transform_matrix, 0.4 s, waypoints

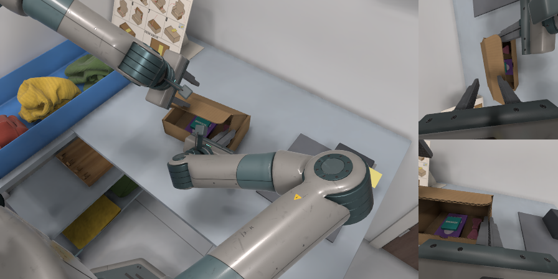R 644 -100 107, 89 3 -45, 3 -100 -1, 2. L 624 25 230, 58 3 -82, -82 -2 -58, 54. Base. Camera 157 -362 828, 49 34 -81, 54 -84 -3
right matrix: 0.448 0.029 0.894 0.644 0.000 -0.999 0.032 -0.100 0.894 -0.014 -0.448 0.107; gripper: 0.002
left matrix: 0.035 -0.816 0.577 0.624 -0.999 -0.025 0.026 0.025 -0.007 -0.578 -0.816 0.230; gripper: 0.054
base: 0.000 0.000 0.000

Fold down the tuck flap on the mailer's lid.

right matrix: 0.456 0.029 0.890 0.644 0.002 -0.999 0.032 -0.099 0.890 -0.013 -0.456 0.108; gripper: 0.001
left matrix: 0.035 -0.819 0.573 0.628 -0.999 -0.026 0.023 0.026 -0.004 -0.573 -0.819 0.186
